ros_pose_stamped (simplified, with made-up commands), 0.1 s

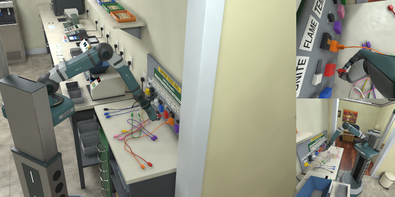R 564 -399 906, 84 -5 -54, -50 -46 -73, 1, tips 17 36 124, 16 59 126, 7 45 62. Base. Camera -946 -1194 2007, 75 44 -50, 50 -86 0
pose: {position: {x: 0.5636, y: -0.3995, z: 0.9057}, orientation: {x: -0.744, y: 0.464, z: -0.421, w: 0.231}}
gripper: {position: 0.0015}
thumb: {thumb_x: 0.0170, thumb_y: 0.0356, thumb_z: 0.1243}
index: {index_x: 0.0160, index_y: 0.0594, index_z: 0.1256}
middle: {middle_x: 0.0067, middle_y: 0.0448, middle_z: 0.0624}
base: {forward: 0.0000, left: 0.0000, turn_left: 0.000}

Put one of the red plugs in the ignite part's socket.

pose: {position: {x: 0.5686, y: -0.4033, z: 0.9055}, orientation: {x: -0.744, y: 0.464, z: -0.421, w: 0.231}}
gripper: {position: 0.0004}
thumb: {thumb_x: 0.0179, thumb_y: 0.0465, thumb_z: 0.1212}
index: {index_x: 0.0173, index_y: 0.0476, index_z: 0.1214}
middle: {middle_x: 0.0066, middle_y: 0.0446, middle_z: 0.0630}
